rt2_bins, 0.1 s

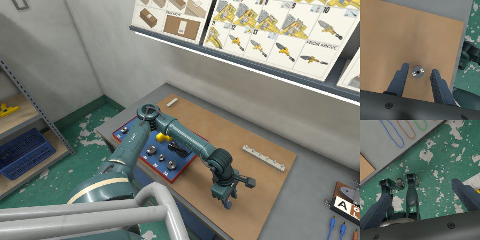R 382 -292 1159, 0 0 -100, 0 -100 0, 110. L 415 118 870, 13 -32 -94, -93 -37 0, 40. Base. Camera 152 -43 1561, 30 64 -71, 89 -46 -4

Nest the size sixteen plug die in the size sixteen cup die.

0 128 128 128 128 128 128 0 128 128 122 128 128 128 161 128 128 128
